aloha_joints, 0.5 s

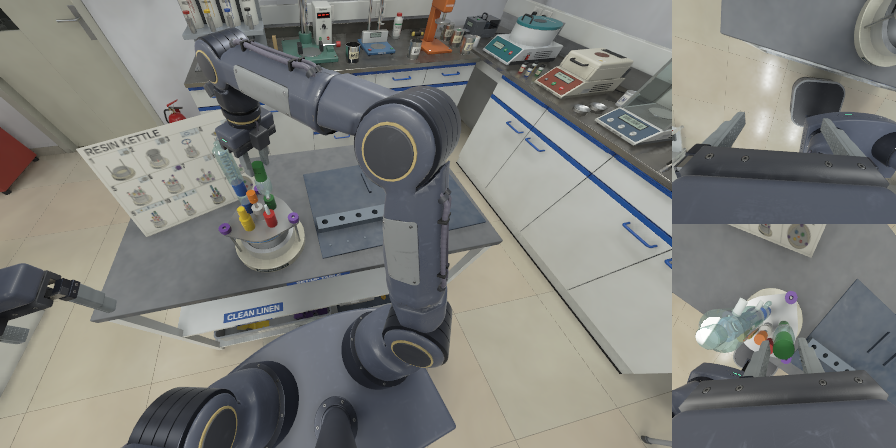R joints -39 35 -11 63 -11 85 -3, 504 -9 297, 10 6 -99, 55 -83 0, 40. L joints -22 -19 -20 106 -26 93 2, 271 340 286, 0 0 -100, 0 -100 0, 110. Torso joints 486. Base. Head -22 55. Camera 39 -26 659, 53 -22 -82, -37 -93 0
[-0.382, -0.329, -0.348, 1.843, -0.461, 1.623, 0.031, 1.00, -0.679, 0.612, -0.186, 1.107, -0.190, 1.487, -0.060, 0.36, 0.486, 0.000, 0.000, 0.000, -0.384, 0.960]

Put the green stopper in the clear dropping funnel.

[-0.382, -0.330, -0.348, 1.843, -0.461, 1.624, 0.032, 1.00, -0.684, 0.614, -0.184, 1.027, -0.191, 1.567, -0.068, 0.55, 0.486, 0.000, 0.000, 0.000, -0.384, 0.960]
